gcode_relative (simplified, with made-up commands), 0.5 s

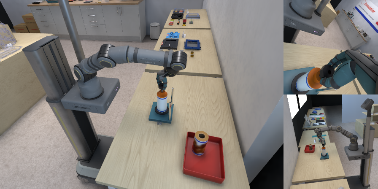R 503 -12 205, 0 0 -100, -62 78 0, 33, tips 13 16 105, 17 62 105, 4 62 105. Base. Camera 590 -702 708, -22 75 -63, 97 23 -6

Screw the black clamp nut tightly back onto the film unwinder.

G91 G1 X0.2 Y0.6 Z-5.8 A0.0 B0.0 C0.0 S18.3
